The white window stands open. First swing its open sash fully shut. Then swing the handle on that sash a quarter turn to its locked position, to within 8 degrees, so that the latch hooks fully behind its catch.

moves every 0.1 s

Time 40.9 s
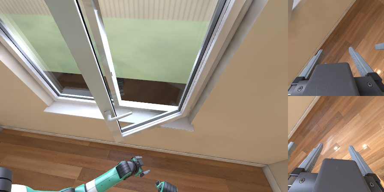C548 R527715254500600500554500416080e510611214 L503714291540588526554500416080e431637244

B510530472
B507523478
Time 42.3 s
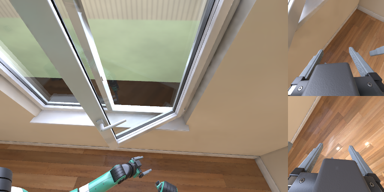C547 R523713253500600500554500416080e506609213 L502707290557575534559491420080e422635240

L501470511508487471500
L496468515508487471500
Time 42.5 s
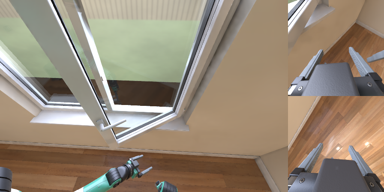C547 R523713253500600500554500416080e506609213 L502702292566563541563484424080e418634237

L493466517509486471500
L492464518510487471500
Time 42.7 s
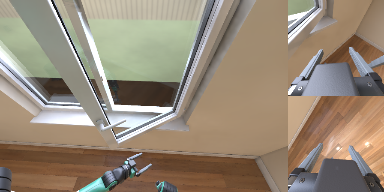C547 R523713253500600500554500416080e506609213 L501697295571550549566477428080e416633235

L491462516510487471500
L492460512509489470500
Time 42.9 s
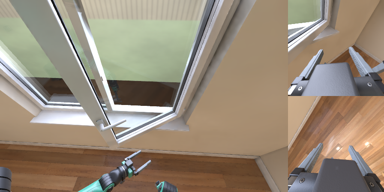C547 R523713253500600500554500416080e506609213 L500690298574534557567470432080e414633233

L493459509508490470500
L494457507507491469500
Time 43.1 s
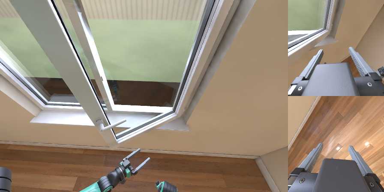C547 R523713253500600500554500416080e506609213 L499684299576519563564461434080e414633233

L494455505506491469500
L493453506505490469500
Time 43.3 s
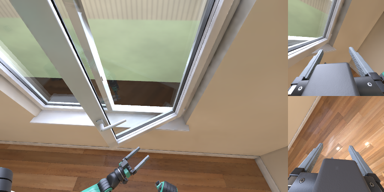C547 R523713253500600500554500416080e506609213 L498676300574503567560452436080e414633234

L491453506504489469500
L489454508503487470500
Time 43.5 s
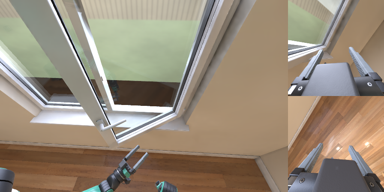C547 R523713253500600500554500416080e506609213 L496668301569489571554443438080e414633236

L487456509502485471500
L485458510500483472500
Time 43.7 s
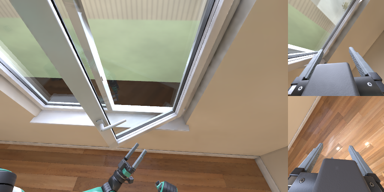C547 R523713253500600500554500416080e506609213 L494661302560477577549435442080e415634239

L484461510498481473500
L484463510497479474500
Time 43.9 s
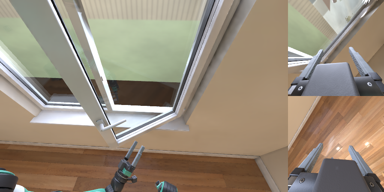C547 R523713253500600500554500416080e506609213 L491654304547470583544427448080e417634241

L484464508496478476476
L483464506496478476500
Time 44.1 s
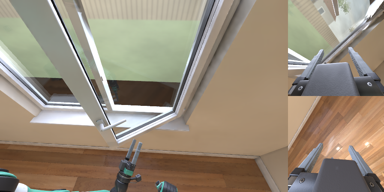C547 R523713253500600500554500416080e506609213 L489648305532466589540420455069e420635243

L483464503495478476500
L481464502496477476500
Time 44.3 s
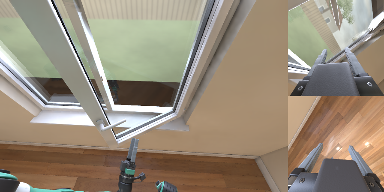C547 R523713253500600500554500416080e506609213 L486642306516466593533414462056e423635244

L480464500497478477500
L480467499498479479500
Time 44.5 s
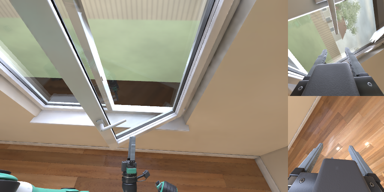C547 R523713253500600500554500416080e506609213 L483636306499466594526409468056e427635244

L481472498498482481500
L484479497498485485500
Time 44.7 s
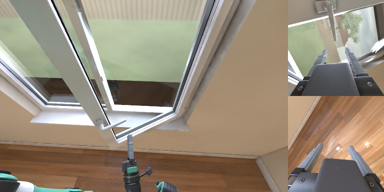C547 R523713253500600500554500416080e506609213 L479631306486469594519406472056e431635244

L487485497499489488500
L492491498500493493500
